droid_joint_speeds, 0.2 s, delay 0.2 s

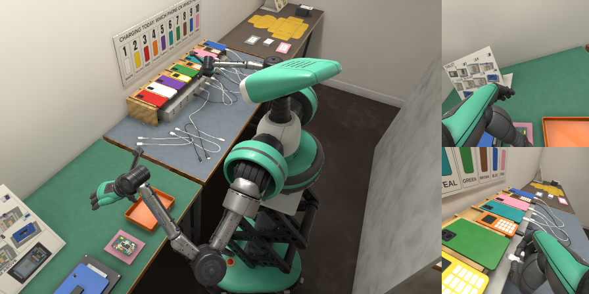R joints 91 60 -91 77 44 -74 121, 642 -495 114, 42 2 -91, 6 -100 1, 2, tips 18 35 106, 18 58 108, 6 45 63, -10 43 56, -22 42 51. L joints 5 54 33 124 53 -96 36, 436 428 203, 7 -16 -98, -91 -42 0, 96, tips 15 12 123, 21 -106 124, 4 -106 125, -13 -107 122, -28 -104 102. Torso joints 229. Base. Camera -66 763 1014, 27 -64 -72, -89 -45 6

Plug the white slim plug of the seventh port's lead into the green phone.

[-0.01, -0.03, -0.01, -0.01, -0.08, 0.02, 0.06, 1.00, 0.000, 0.000, 0.000, 0.000, 0.000, 0.000, 0.000, 0.000, 0.000, 0.000, 0.000, 0.000, 0.000, 0.000, 0.000, 0.00, 0.00, 0.00, 0.00, 0.00, 0.00, 0.00, 0.00, 0.000, 0.000, 0.000, 0.000, 0.000, 0.000, 0.000, 0.000, 0.000, 0.000, 0.000, 0.000, 0.000, 0.000, 0.000, 0.000, -0.001, 0.000, 0.00]
